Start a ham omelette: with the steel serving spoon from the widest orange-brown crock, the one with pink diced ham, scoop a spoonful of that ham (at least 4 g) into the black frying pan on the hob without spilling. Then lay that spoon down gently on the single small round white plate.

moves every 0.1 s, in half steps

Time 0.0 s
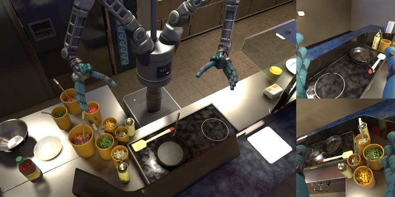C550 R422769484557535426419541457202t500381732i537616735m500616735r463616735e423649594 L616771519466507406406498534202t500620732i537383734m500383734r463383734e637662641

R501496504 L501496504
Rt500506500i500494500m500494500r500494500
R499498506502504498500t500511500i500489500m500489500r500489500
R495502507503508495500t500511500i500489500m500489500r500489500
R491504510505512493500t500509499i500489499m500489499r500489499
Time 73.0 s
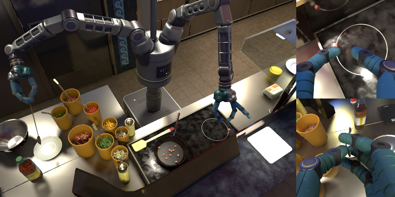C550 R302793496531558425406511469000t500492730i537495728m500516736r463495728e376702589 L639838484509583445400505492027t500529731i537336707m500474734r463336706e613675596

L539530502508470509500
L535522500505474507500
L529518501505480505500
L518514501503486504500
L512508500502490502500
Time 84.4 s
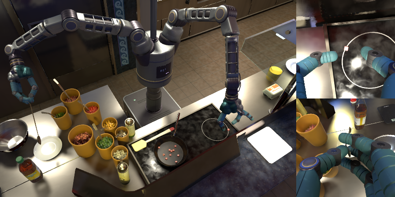C550 R302793496531558424406511469000t500492730i537495728m500516735r463495728e376702589 L648848477513594469408500461054t500553731i537336706m500470711r463336707e627695590

Lt500489482m500505500
Lt500489482
Lt500490488
Lt500492494
Lt500494499
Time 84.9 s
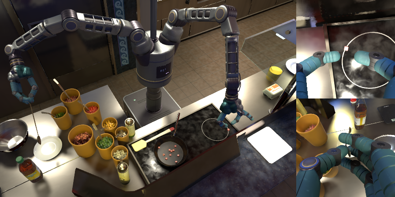C550 R302793496531558424406511469000t500492730i537495728m500516735r463495728e376702589 L648848477513594469408500461031t500534707i537336706m500475711r463336707e627695590

Lt500495501
Lt500496501
Li500500501m500502499
Lt500497499i500504504m500505498r500503502
L502500502t500500499i500500501m500501500r500500499
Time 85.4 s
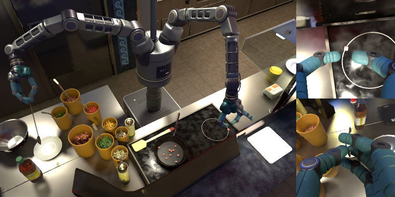C550 R302793496531558424406511469000t500492730i537495728m500516735r463495728e376702589 L648848477513594469408500461024t500529708i537336707m500477710r463337708e627695590

L502508498t500498500m500499501r500499499
L499516496m500497501
L499518494
L501512494
L500504498
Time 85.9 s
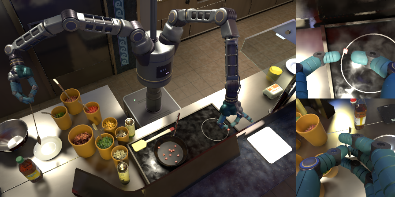C550 R302793496531558425406511469000t500492730i537495728m500516735r463495728e376702589 L648852475513594469408500461024t500527708i537336707m500475711r463336706e627698588

hold
hold
hold
L504504501
L504512499
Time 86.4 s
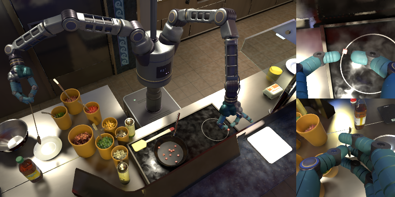C550 R302792496531558424406511469000t500492730i537495728m500516735r463495728e376702589 L648852475513594469408500461024t500527708i537336707m500475711r463336706e627698587

L504520499
L502520500
L502516502
L502510502
hold
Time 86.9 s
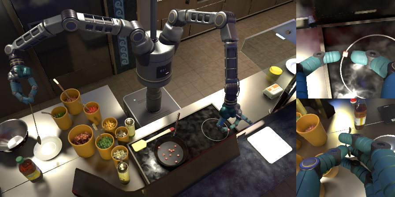C550 R302793496531558425406511469000t500492730i537495728m500516735r463495728e376702589 L648858474513594469408500461024t500527708i537336707m500475711r463336706e627702585

hold
hold
hold
L501498504
hold
L500500502
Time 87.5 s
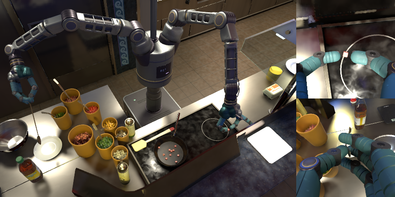C550 R302793496531558424406511469000t500492730i537495728m500516735r463495728e376702589 L648858474513594469408500461024t500527708i537336707m500475711r463336706e627702585

hold
L500500502
Lt500495500m500505500
hold
Lt500495500m500505500
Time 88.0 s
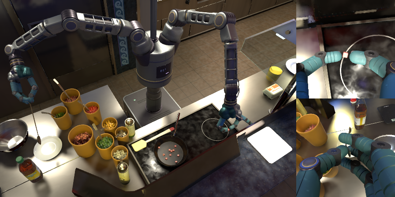C550 R302793496531558424406511469000t500492730i537495728m500516735r463495728e376702589 L648859474513594469408500461016t500524708i537336707m500479711r463336706e627703585

Lt500496500m500505500
Lt500497500m500505500
Lt500497500m500505500
Lt500496500m500505500
Lt500496500m500505500
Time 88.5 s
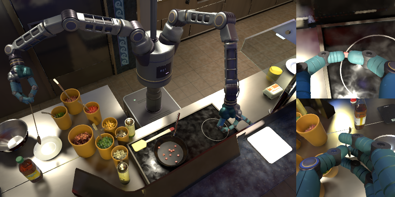C550 R302793496531558424406511469000t500492730i537495728m500516735r463495728e376702589 L648859474513594469408500461005t500519708i537336707m500486711r463336706e627703585

Lt500496500m500505500
Lt500495500m500505500
L500498502t500495499m500506499
Lt500494499m500506499
L502500502t500499499m500502499
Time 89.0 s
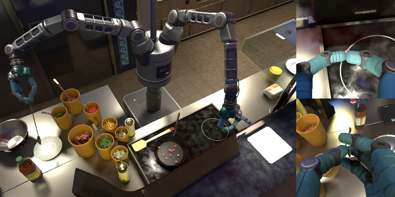C550 R302793496531558424406511469000t500492730i537495728m500516735r463495728e376702589 L648858474513594468408500461000t500513708i537336707m500491712r463336706e626703585

Lt500499499i500503503m500504497r500503503
Lt500498499i500510508m500505497r500510508
L500500502i500510508r500510508
Li500510508r500510508
Li500510507r500510507
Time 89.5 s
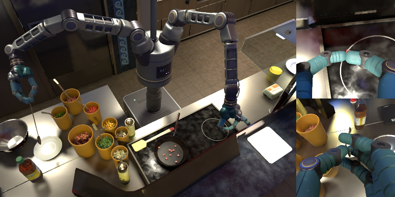C550 R302793496531558424406511469000t500492730i537495728m500516735r463495728e376702589 L648859474513594468408500461000t500513707i537347716m500490712r463347716e627703585

Li500510507r500510507
Li500508505r500509506
Li500508505r500508505
Lr500506504
hold
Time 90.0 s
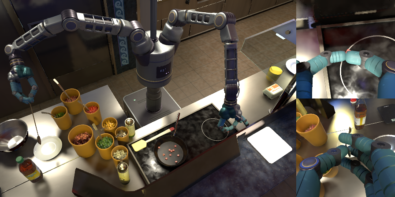C550 R302793496531558424406511469000t500492730i537495728m500516735r463495728e376702589 L648859474513594468408500461000t500513707i537360724m500490712r463360724e627703585

Li500502501r500502501
hold
hold
hold
hold
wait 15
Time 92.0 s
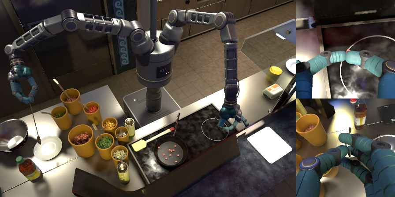C550 R302793496531558424406511469000t500492730i537495728m500516735r463495728e376702589 L648859474513594468408500461000t500513707i537362725m500490712r463361725e627703585

hold
hold
hold
hold
hold
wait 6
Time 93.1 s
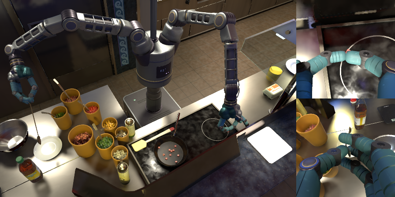C550 R302793496531558424406511469000t500492730i537495728m500516735r463495728e376702589 L648859474513594468408500461000t500513707i537362725m500490712r463361725e627703585

hold
hold
hold
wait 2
L501492504
L501486504
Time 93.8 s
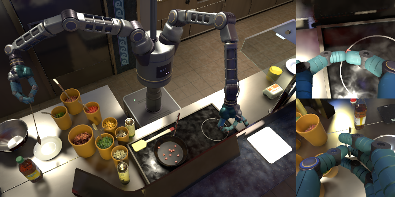C550 R302793496531558424406511469000t500492730i537495728m500516735r463495728e376702589 L648858474513594468408500461000t500513707i537362725m500490712r463361725e627703585

L501480504
L500478502t500498499
L500476502
L500478502
hold
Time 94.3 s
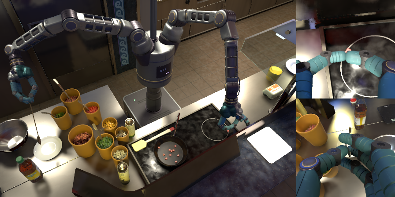C550 R302793496531558424406511469000t500492730i537495728m500516735r463495728e376702589 L648854474513594468408500461000t500514708i537362725m500490712r463361725e626700586

Lt500499499i500498499m500504497r500498499
Li500496498m500503497r500496498
Li500495497r500495497
L501496504500498500500t500500499m500503498
L500494502500488498500t500504500i500493495m500498498r500493495
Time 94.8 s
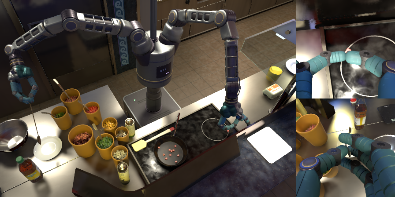C550 R302793496531558424406511469000t500492730i537495728m500516735r463495728e376702589 L648854474513594469408500461000t500514707i537357723m500490711r463357722e626700586

L498492500501476494500t500511501i500485489m500489499r500485489
L495492497501468492500t500515503i500482486m500484500r500482486
L495492497501466492500t500513501i500485488m500486501r500485488
L498494498501468492500t500507500
L498494500500468490500m500497500
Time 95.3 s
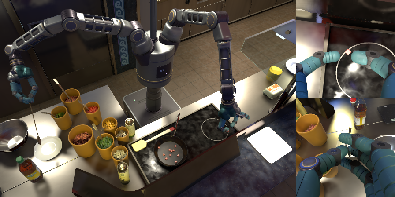C550 R302793496531558424405511469000t500492730i537495728m500516735r463495728e376701589 L648853473525593474421504438027t500529708i537337707m500474711r463337707e611698579

L498494498500468490500e429516461
L495496497500468490500
L497498496500468490500m500501500
L495500497500468490500
L498500498502468489500
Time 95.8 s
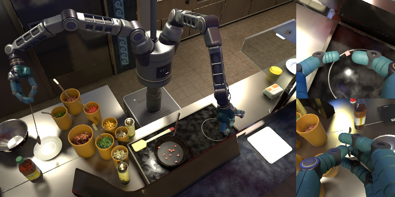C550 R302793496531558424405511469000t500492730i537495728m500516735r463495728e376701590 L648852472537591484443508418028t500530708i537336707m500474711r463336707e596702571

L498502498503472491500e437544466
L500502500501482494500
hold
hold
hold
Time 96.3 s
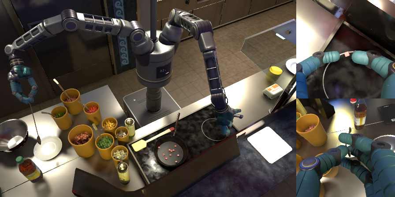C550 R302793496531558424406511469000t500492730i537495728m500516735r463495728e376701589 L647853472543590491456511411027t500530708i537336707m500474711r463336707e588707566

hold
L498500500
L500506498e486518490
L500510500e482520489
L500510502e482518491
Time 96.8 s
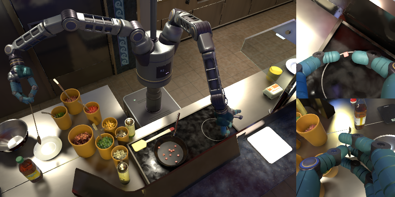C550 R302793496531558424406511469000t500492730i537495728m500516735r463495728e376701590 L647855471543590490456511411027t500530708i537336707m500474711r463336707e586709565

L500506502e488516492
L500506502e493514493
L500506502
L501506504
L500506502
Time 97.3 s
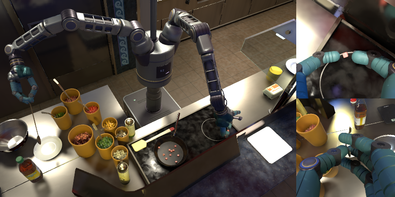C550 R302793496531558424406511469000t500492730i537495728m500516735r463495728e376701589 L647857471543590490456511411027t500530708i537336707m500474711r463336707e585711564

L500504502
L500502502
L503502504
L501502504
L501504504
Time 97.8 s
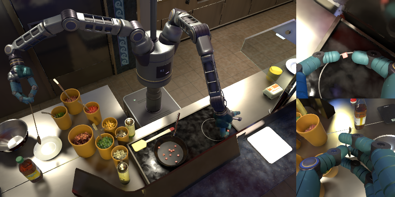C550 R302793496531558424406511469000t500492730i537495728m500516735r463495728e376701589 L647859471543590490456511411027t500529708i537336707m500474711r463336707e584712564

L501496504
hold
hold
hold
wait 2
L500492502t500499500m500502500
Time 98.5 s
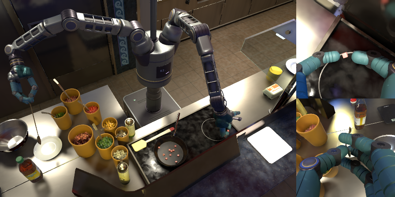C550 R302793496531558424406511469000t500492730i537495728m500516735r463495728e376701589 L647859471543590490456511411027t500529708i537336707m500474711r463336707e584712564

L500486502i500500501m500502499r500500501
Li500505504m500502499r500505504
Li500508507m500502499r500508507
Lt500495500i500499499m500505500r500499499
hold
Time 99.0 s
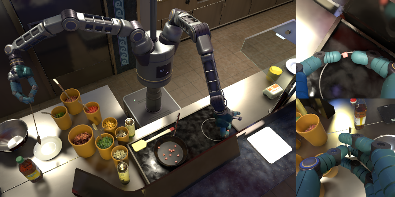C550 R302793496531558424406511469000t500492730i537495728m500516735r463495728e376701589 L647858471543590490456511411022t500528708i537341711m500477710r463341711e584711564

Lt500495500m500504501
Lt500496500m500505500
Lt500496500m500505500
Lt500496500m500505500
Lt500496500m500505500
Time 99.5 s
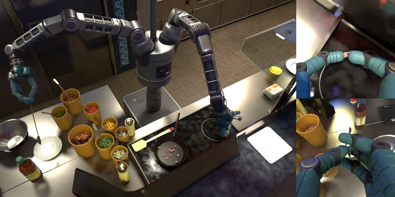C550 R302793496531558424406511469000t500492730i537495728m500516735r463495728e376701589 L647858471543590490456511411008t500521708i537336707m500485710r463336707e584711564

Lt500496500m500505500
Lt500495499m500505500
Lt500495499m500505500
Lt500495499m500505500
Lt500495500m500505500
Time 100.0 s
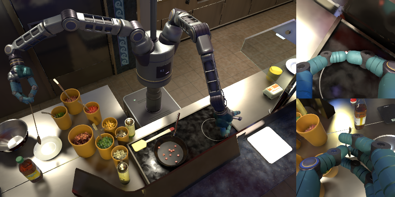C550 R302793496531558424406511469000t500492730i537495728m500516735r463495728e376701589 L647858471543590490456511411000t500516708i537336707m500491711r463336707e584711564

Lt500495500
hold
L501494504t500495499
L501492504t500494499
L502490502t500498499m500504498
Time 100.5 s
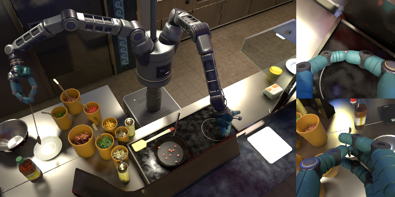C550 R302793496531558424406511469000t500492730i537495728m500516735r463495728e376701589 L647857471543590490456511411000t500513709i537336707m500490713r463336707e584710564

L502488502t500498498i500503503m500506496r500503503
L500482502i500507506r500507506
L501478504i500508507r500508507
L501476504i500506505r500506505
L501476504i500505504r500505504
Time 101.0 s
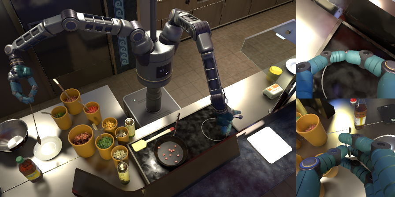C550 R302793496531558424406511469000t500492730i537495728m500516735r463495728e376701589 L647854471543590490456511411000t500513709i537344713m500490713r463344713e584708565

L500482502
Lt500498499i500501500m500502498r500501500
Lt500499499i500496497m500501498r500496497
Li500494495r500494495
Li500495496m500502497r500495496
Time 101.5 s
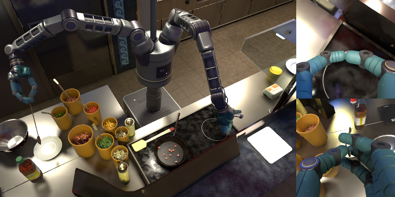C550 R302793496531558425406511469000t500492730i537495728m500516735r463495728e376701589 L647852471543590490456511411000t500513709i537343712m500489713r463343712e584707566

Li500499499m500503497r500499499
Lt500499499i500502502r500502502
L498496502500502500500i500505504r500505504
L491492506500508500500i500505504r500505504
L479488508498514500500
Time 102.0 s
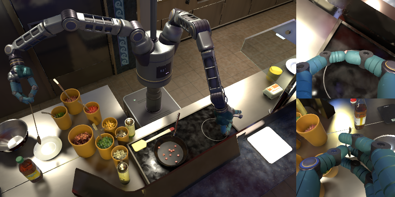C550 R302793496531558425406511469000t500492730i537495728m500516735r463495728e376701590 L646851471542590489452511413000t500513708i537346715m500489712r463345715e584706566

L467484512498522500500i500503502r500503502
L462482513500526500500
L464482512500526502500
L473486509500520502500t500500499m500502498
L487492506
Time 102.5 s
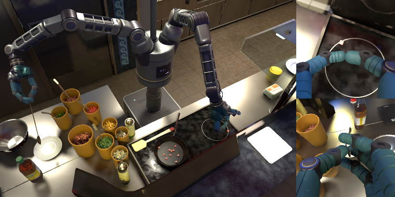C550 R302793497532557424406511469000t500492730i537495728m500516735r463495728e376701589 L637848473539590479435511424000t500513708i537348716m500489711r463348716e581695570

L494496503
hold
hold
hold
L501496504500500500500
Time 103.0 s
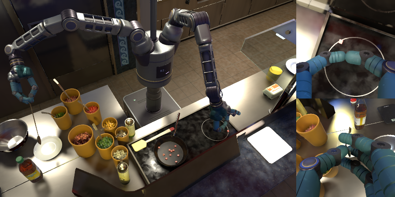C550 R302793496531558425406511469000t500492730i537495728m500516735r463495728e376701589 L637848473539590480436511424000t500514707i537348716m500489711r463348716e581695571

Lt500497502i500508506m500499504r500508506
Lt500475509i500531519m500496518r500531519
Lt500449510i500581533m500494531r500581533
Lt500432497i500614528m500497530r500614528
Lt500443487i500604513r500604513
